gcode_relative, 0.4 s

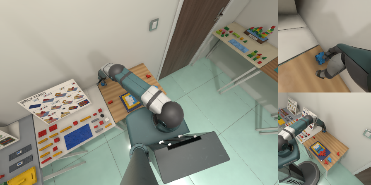R 616 365 57, -18 -11 -98, 83 52 -21, 48, tips 15 15 124, 21 78 125, 4 78 125. Base. Camera -2 157 994, 40 -11 -91, -27 -96 0

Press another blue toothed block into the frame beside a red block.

G91 G1 X-1.3 Y-0.6 Z-14.7 A0.0 B0.0 C0.0 S47.7
